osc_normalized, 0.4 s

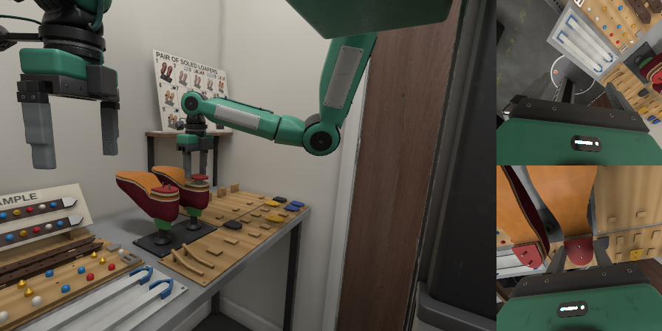R 510 -183 188, 0 0 -100, 2 -100 0, 53. L 340 193 301, 0 0 -100, 50 -86 0, 110. Base. Camera -37 343 353, 55 -82 -18, -83 -56 5

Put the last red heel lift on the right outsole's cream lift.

[-0.004, 0.002, -0.050, 0.000, 0.000, 0.000, 0.22, 0.000, 0.000, 0.000, 0.000, 0.000, 0.000, -1.00, 0.000, 0.000, 0.000]
